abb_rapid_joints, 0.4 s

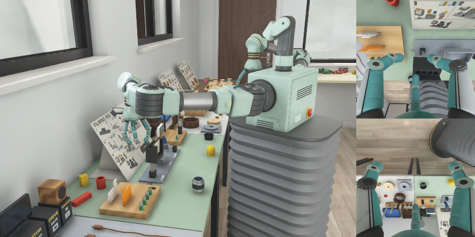R joints 113 71 -87 118 -124 139 88, 367 -369 318, 0 0 -100, 0 100 0, 142, tips 0 -82 147, 71 41 147, -71 41 147. L joints 101 66 -98 97 -120 115 -36, 459 410 204, -6 -4 -100, 87 -50 -3, 58, tips 0 37 146, 32 -18 146, -32 -18 147. Torso joints 433. Base. Camera -498 1171 670, 65 -70 -30, -73 -68 -2
T_ROB_R: MoveAbsJ [113.4,71.2,-86.6,118.3,-123.6,138.5,87.6], vmax, fine, tool0;
T_ROB_R: g_MoveTo 142.1;
T_ROB_R: Set_thumb [0.0,-81.8,146.7];
T_ROB_R: Set_index [70.7,40.8,146.7];
T_ROB_R: Set_middle [-70.8,40.7,146.7];
T_ROB_L: MoveAbsJ [101.2,65.7,-97.5,97.2,-119.8,114.8,-36.5], vmax, fine, tool0;
T_ROB_L: g_MoveTo 57.8;
T_ROB_L: Set_thumb [0.0,36.8,146.5];
T_ROB_L: Set_index [32.1,-17.9,146.3];
T_ROB_L: Set_middle [-32.2,-18.4,146.8];
Set_torso [433.3];
Set_base [0.0,0.0,0.0];

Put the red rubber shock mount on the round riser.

T_ROB_R: Set_index [70.7,40.7,146.8];
T_ROB_L: MoveAbsJ [96.7,65.9,-99.8,76.8,-119.7,107.6,-53.6], vmax, fine, tool0;
T_ROB_L: g_MoveTo 57.6;
T_ROB_L: Set_thumb [0.0,36.9,146.4];
T_ROB_L: Set_index [31.8,-17.2,146.5];
T_ROB_L: Set_middle [-32.8,-18.4,146.7];
Set_base [0.0,-0.1,0.0];
